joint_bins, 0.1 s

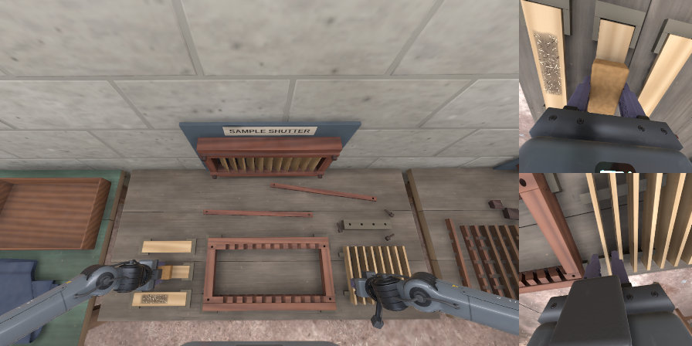R joints 23 77 -98 120 -20 -40 105, 120 -356 89, 0 0 -100, 0 -100 0, 23. L joints -14 69 -50 104 -28 -33 2, 154 393 32, 0 -1 -100, 100 0 0, 50. Torso joints 636. Base. Head 0 69. Camera 216 0 943, 36 0 -93, 0 -100 0

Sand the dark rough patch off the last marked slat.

128 128 128 128 128 128 128 63 128 130 128 126 129 132 127 111 128 128 128 128 128 128
